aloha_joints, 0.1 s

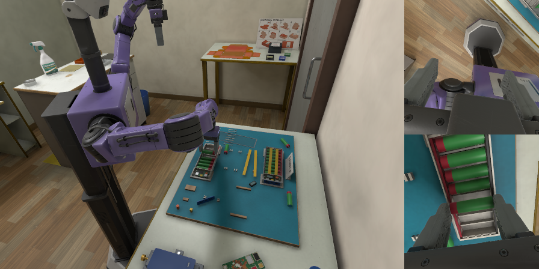R joints 112 31 62 111 79 82 168, 437 -81 67, 0 0 -100, -88 47 0, 61. L joints 170 45 66 97 44 -164 130, 293 207 494, 0 0 -100, 0 -100 0, 94. Torso joints 806. Base. Camera 292 -845 723, 12 80 -59, 98 -19 -5
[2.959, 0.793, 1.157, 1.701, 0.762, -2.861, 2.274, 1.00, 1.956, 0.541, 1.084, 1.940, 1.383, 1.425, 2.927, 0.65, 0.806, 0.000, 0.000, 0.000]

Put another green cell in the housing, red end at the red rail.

[2.958, 0.793, 1.158, 1.701, 0.761, -2.860, 2.274, 1.00, 1.937, 0.532, 1.077, 1.931, 1.372, 1.409, 2.936, 0.56, 0.806, 0.000, 0.000, 0.000]
